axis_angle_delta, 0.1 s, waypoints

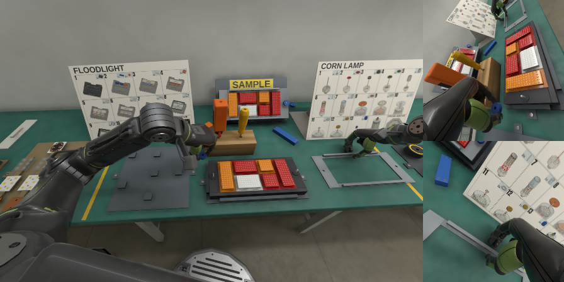R 587 -434 16, -10 -2 -100, 96 28 -10, 20, tips 15 29 124, 24 64 125, 6 64 125, -10 40 66, -22 40 59. L 401 109 92, 9 10 -99, -71 71 1, 9, tips 16 -31 124, 16 -64 125, 6 -45 63, -10 -43 56, -22 -41 51. Base. Head 12 48. Camera 99 15 509, 65 14 -74, 21 -98 0

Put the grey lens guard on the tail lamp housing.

right position: -0.1 0.1 -0.4; rotation: -0.18 -0.05 -0.98 0.5; gripper: 2.3; thumb: 0.0 -0.1 0.0; index: 0.0 0.3 0.1; middle: 0.0 0.2 0.0; ring: 0.0 0.0 0.1; little: 0.0 0.0 0.0
left position: 0.0 0.1 0.0; gripper: 0.0; thumb: 0.2 -1.9 -0.6; index: 0.2 1.8 -0.6; middle: 0.0 0.0 0.0; ring: 0.0 0.0 0.0; little: 0.1 0.1 0.1
base: 0.0 0.0 0.0
